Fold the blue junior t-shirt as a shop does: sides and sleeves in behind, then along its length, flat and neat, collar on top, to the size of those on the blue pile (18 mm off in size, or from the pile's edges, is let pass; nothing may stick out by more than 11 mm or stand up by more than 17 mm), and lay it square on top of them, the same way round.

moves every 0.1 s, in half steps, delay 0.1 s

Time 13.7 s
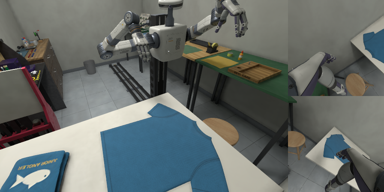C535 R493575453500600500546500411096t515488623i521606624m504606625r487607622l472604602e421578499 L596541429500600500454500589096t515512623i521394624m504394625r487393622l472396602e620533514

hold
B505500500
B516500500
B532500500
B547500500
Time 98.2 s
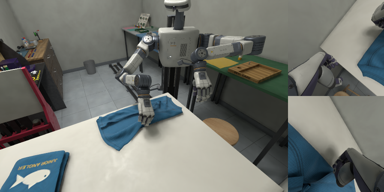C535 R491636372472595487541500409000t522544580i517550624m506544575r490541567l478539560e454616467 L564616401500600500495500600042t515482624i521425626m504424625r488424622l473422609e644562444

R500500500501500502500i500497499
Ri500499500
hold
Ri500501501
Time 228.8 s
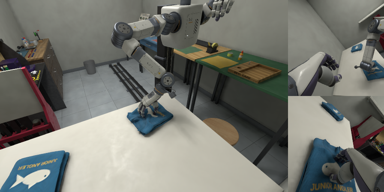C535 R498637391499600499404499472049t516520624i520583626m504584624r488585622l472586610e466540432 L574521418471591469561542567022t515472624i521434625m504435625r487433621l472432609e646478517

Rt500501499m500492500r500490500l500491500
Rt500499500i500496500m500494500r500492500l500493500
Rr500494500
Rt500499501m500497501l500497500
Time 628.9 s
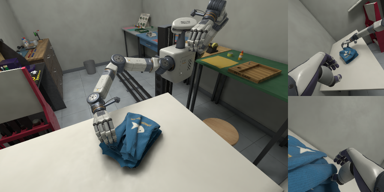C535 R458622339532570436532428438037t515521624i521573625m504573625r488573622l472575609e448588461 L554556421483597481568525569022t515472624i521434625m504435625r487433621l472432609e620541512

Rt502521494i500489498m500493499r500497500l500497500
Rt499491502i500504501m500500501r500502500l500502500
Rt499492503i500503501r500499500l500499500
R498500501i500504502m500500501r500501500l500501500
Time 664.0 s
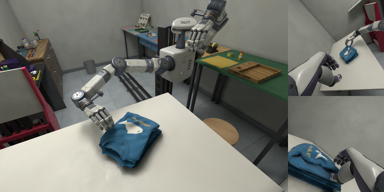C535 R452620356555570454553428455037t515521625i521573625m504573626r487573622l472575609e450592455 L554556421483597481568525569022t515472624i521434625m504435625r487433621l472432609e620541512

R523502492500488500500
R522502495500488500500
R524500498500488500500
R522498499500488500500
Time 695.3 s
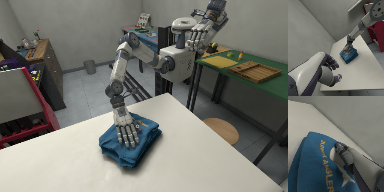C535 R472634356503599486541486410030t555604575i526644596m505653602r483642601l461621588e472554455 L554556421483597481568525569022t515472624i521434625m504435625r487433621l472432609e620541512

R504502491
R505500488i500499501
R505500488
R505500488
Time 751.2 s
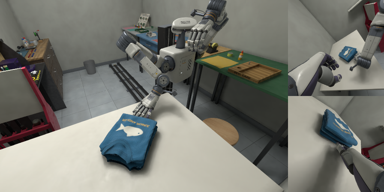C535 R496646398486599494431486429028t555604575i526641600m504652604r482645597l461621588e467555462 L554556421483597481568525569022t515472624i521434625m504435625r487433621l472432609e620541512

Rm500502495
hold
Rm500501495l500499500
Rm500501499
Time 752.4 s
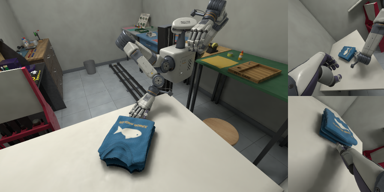C535 R491646396486599493435486425028t555604575i526641601m504653601r482645597l461620589e465555466 L554556421483597481568525569022t515472624i521434625m504435625r487433621l472432609e620541512

R473500485500492500500i501504494m500500501e477518520
R472500483500490500500i501504493m500499502e483510519
R471500484500488500500i501504493m500501500e490502519
R471500484500488500500i501504492
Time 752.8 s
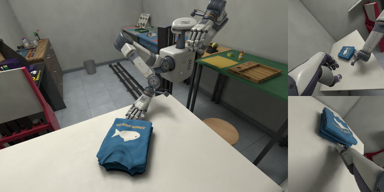C535 R486646393487599493438486422029t555604575i527642599m504653602r482645597l461620588e461557470 L554556421483597481568525569022t515472624i521434625m504435625r487433621l472432609e620541512

R470500487500486500500i501504491
R470500487500486500500i501504492
R472500486500486500500i500502495
R471500484500486500500i500502496
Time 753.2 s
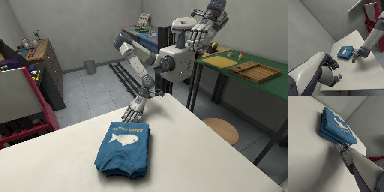C535 R480646391488599492446486417031t555604575i527645592m504654602r482645597l461621588e460557474 L554556421483597481568525569022t515472624i521434625m504435625r487433621l472432609e620541512

R470500483500486500500
R470500483500486500500i500500502m501500499
R472500483500486500500i500499504
R474500482500486500500i500498505m501500500
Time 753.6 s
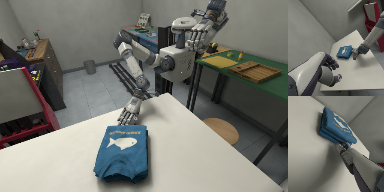C535 R474646388488599491453487413031t555604575i527647589m504654602r482645597l461621588e459557476 L554556421483597481568525569022t515472624i521434625m504435625r487433621l472432609e620541512

R473500481500486500500i500498504m501499501
R472500479500486500500i500498504
R473502481500486500500
R476502481500486500500
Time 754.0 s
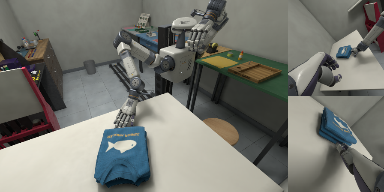C535 R469646384489599490461486409030t555604575i527645595m504653602r482645597l461621588e458558478 L554556421483597481568525569022t515472624i521434625m504435625r487433621l472432609e620541512

R478502480500488500500m501499502
R480502481502488499500i500499501
R481502483502490499500m500500501
R486502487502492499500
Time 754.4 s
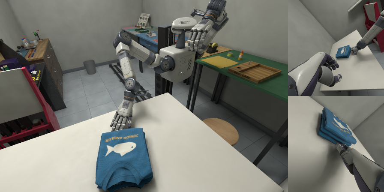C535 R465646381490599488469486406030t555604575i527644596m505653603r482645597l461621588e458558477 L554556421483597481568525569022t515472624i521434625m504435625r487433621l472432609e620541512

R490502490500494500500m500501499
R493502492m500499501
hold
hold
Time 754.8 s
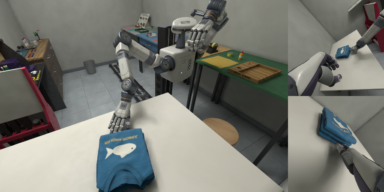C535 R463646379490599488473486405030t555604575i527644596m504653603r482645597l460621588e458558477 L554556421483597481568525569022t515472624i521434625m504435625r487433621l472432609e620541512

Rm501500500
Rm501501498
hold
R501502502
R504498511l500499500
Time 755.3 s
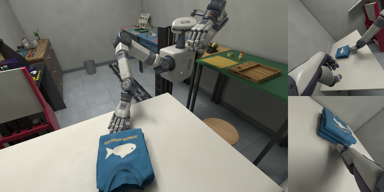C535 R463646378490599488473486405030t555604575i527644597m505653602r482645597l460621588e458558476 L554556421483597481568525569022t515472624i521434625m504435625r487433621l472432609e620541512

R510494522498502501500l500502497
R517488527
R526486522496504500500m499500500
R535482517496504500500
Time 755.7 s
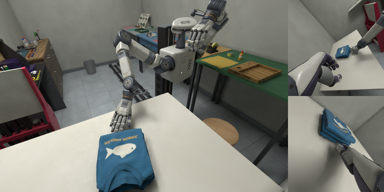C535 R465645382490599487472485405030t555604575i527643597m505653601r482645597l461620589e458558480 L554556421483597481568525569022t515472624i521434625m504435625r487433621l472432609e620541512

R542480513496504500500e492508518
R548476512496502500500e485518518
R554476511496502500500e477528513
R559476508496502500500e476534502
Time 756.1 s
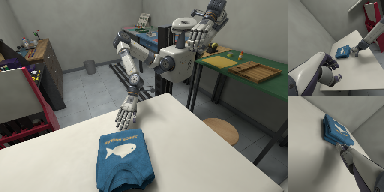C535 R473641385490598484470481406030t555604575i527643597m504653601r482645597l461621588e456559483 L555556421483597481568525569022t515472624i521434625m504435625r487433621l472432609e620541512

R560478505496504500500e483526491
R561484503495504498500
R564490499494504501500
R568494494494506501500
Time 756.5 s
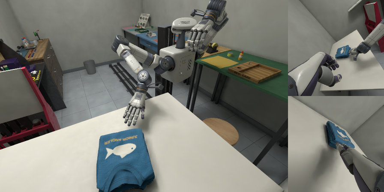C535 R484637385489598481468478408030t555604575i527643597m504653601r482645597l461621588e453564482 L554556421483597481568525569022t515472624i521434625m504435625r487433621l472432609e620541512

R572496490494506501500
R575498483496506500500
R577500478496506500500
R575500470496506500500
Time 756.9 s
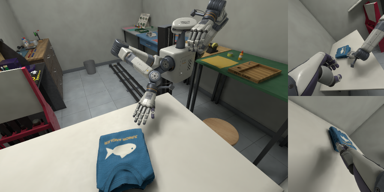C535 R498636383487597477464474410030t555604575i527643597m504653601r482645597l461621588e454567472 L554556421483597481568525569022t515472624i521434625m504435625r487433621l472432609e620541512

R567500465496506500500
R556500457496506500500
R546502451496506500500e520552420
R537504443496504500500e520556429
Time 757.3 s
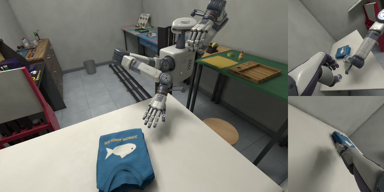C535 R510636376486596475461472413030t555604575i527643597m504653601r482645597l461621588e456575454 L554556421483597481568525569022t515472624i521434625m504435625r487433621l472432609e620541512

R532508439496504500500e520562434
R528514436496504500500e522566437
R525518438497504499500e526552444
R521522438497504499500e534518454
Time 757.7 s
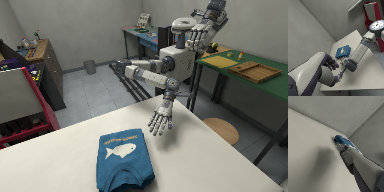C535 R516638365485595473458470414030t555604575i527643597m504653601r482645597l461621588e460587441 L554556421483597481568525569022t515472624i521434625m504435625r487433621l472432609e620541512

R519522439e543482462
R517524445496502500500
R516524450496502500500
R511526457
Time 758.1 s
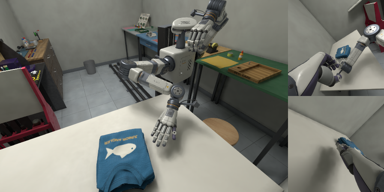C535 R519642354485595472457468416030t555604575i527643597m504653601r482645597l461621588e468586434 L554556421483597481568525569022t515472624i521434625m504435625r487433621l472432609e620541512

R505528460497502499500
R499530466498502501500
R496532468498502501500
R494532473498502501500
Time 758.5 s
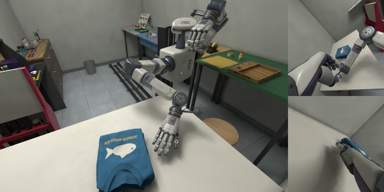C535 R520647346484594471455467417030t555604575i527643597m504653601r482645597l461621588e474583429 L554556421483597481568525569022t515472624i521434625m504435625r487433621l472432609e620541512

R494530476
R490522483
R485510490
R486502496
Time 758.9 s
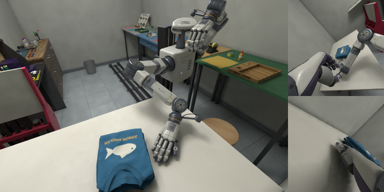C535 R518652342483594471455467417030t555604575i527643597m504653601r482645597l461621588e478584426 L554556421483597481568525569022t515472624i521434625m504435625r487433621l472432609e620541512

hold
hold
hold
R496500500
R490500499
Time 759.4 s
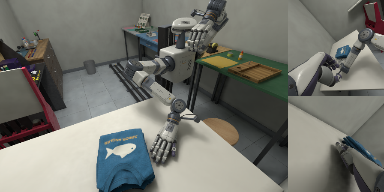C535 R517652342484594471455466417030t555604575i527643597m504653601r482645597l461621588e477585427 L554556421483597481568525569022t515472624i521434625m504435625r487433621l472432609e620541512

R487500498
R489500497
R492500498
R492500498
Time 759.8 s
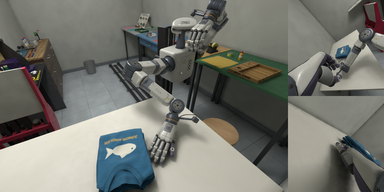C535 R515652341483594471455466417030t555604575i527643597m504653601r483645597l461621588e475585428 L554556421483597481568525569022t515472624i521434625m504435625r487433621l472432609e620541512

R490500499
R489500497
R489500497
R486500496r498500500
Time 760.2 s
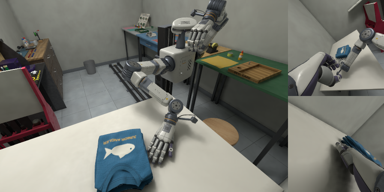C535 R513652341483594471455466417030t555604575i527643597m504653601r483645597l461621588e474586428 L554556421483597481568525569022t515472624i521434625m504435625r487433621l472432609e620541512

R486502496
R485502497
R486502496
R485500497r498499501l499502497
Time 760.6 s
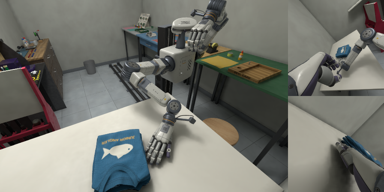C535 R511652340483594471455466417030t555604575i527643597m504653601r483645597l461621588e472588429 L554556421483597481568525569022t515472624i521434625m504435625r487433621l472432609e620541512

R484500495
R484502495
R486502496r498499501l499503496
R486502496
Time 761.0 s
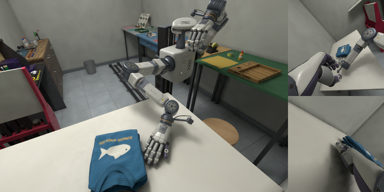C535 R508652340483594471455466417030t555604575i527643597m504653601r482645597l461621588e470589430 L554556421483597481568525569022t515472624i521434625m504435625r487433621l472432609e620541512

R485500497l499503495
R484500495l499503495
R484500495l499503495
R486502496l499503495
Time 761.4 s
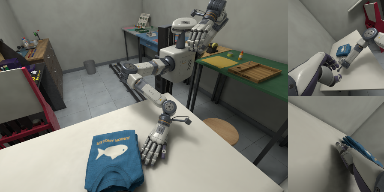C535 R505652339483594471455466417030t555604575i527643597m504653601r482645597l461621587e469591431 L554556421483597481568525569022t515472624i521434625m504435625r487433621l472432609e620541512

R486502496l499502495
R486500496r500499502l499502494
R486500496l499502494
R489500497l500500497
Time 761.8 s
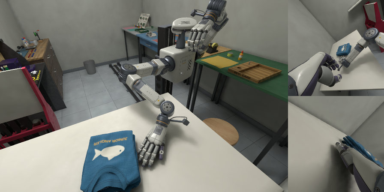C535 R503652338483594471455466417030t555604575i527643597m504653601r482645597l460623585e467593432 L554556421483597481568525569022t515472624i521434625m504435625r487433621l472432609e620541512

R493500499r500496504l499502496
R495500498r500495504
Rr500496503
Rr500503497l500501500
